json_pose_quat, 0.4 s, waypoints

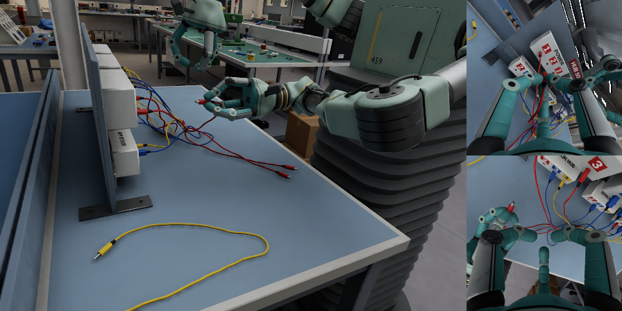R 588 -138 245, 20 -2 -98, 1 -100 2, 25, tips 0 -21 133, 17 10 133, -19 10 133. L 575 -62 189, 99 -11 -3, 3 0 100, 6, tips 0 11 147, 9 -6 146, -9 -7 145. Base. Camera 818 523 384, -42 -79 -46, -90 43 8
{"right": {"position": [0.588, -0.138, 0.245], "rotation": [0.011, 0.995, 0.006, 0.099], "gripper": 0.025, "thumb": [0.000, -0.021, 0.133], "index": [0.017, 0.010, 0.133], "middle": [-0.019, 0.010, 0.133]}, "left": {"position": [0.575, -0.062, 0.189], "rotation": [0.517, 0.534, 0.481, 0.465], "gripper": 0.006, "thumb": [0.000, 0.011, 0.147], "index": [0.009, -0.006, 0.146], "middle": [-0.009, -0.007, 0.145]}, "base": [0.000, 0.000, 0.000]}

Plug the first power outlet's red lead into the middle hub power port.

{"right": {"position": [0.587, -0.136, 0.245], "rotation": [0.012, 0.995, 0.006, 0.100], "thumb": [0.000, -0.021, 0.132], "index": [0.018, 0.010, 0.133]}, "left": {"position": [0.575, -0.060, 0.189], "rotation": [0.518, 0.533, 0.482, 0.464], "gripper": 0.000, "thumb": [0.000, 0.000, 0.141], "index": [-0.002, 0.002, 0.139], "middle": [0.001, 0.001, 0.139]}, "base": [-0.002, -0.051, 0.002]}
